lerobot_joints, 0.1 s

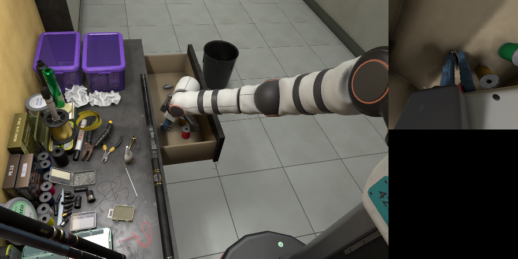R joints 7 41 46 45 -47 5, 337 -560 590, 26 -17 -95, -56 -83 0, 12. Torso joints 690. Camera 446 64 1344, -21 -61 -77, -97 21 10
{"j1.pos": 7.2, "j2.pos": 41.3, "j3.pos": 46.5, "j4.pos": 44.6, "j5.pos": -46.7, "j6.pos": 5.1, "grip.pos": 12, "t1.pos": 690.0}

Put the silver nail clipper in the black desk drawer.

{"j1.pos": 7.3, "j2.pos": 41.3, "j3.pos": 46.3, "j4.pos": 44.7, "j5.pos": -46.7, "j6.pos": 5.1, "grip.pos": 27, "t1.pos": 690.1}
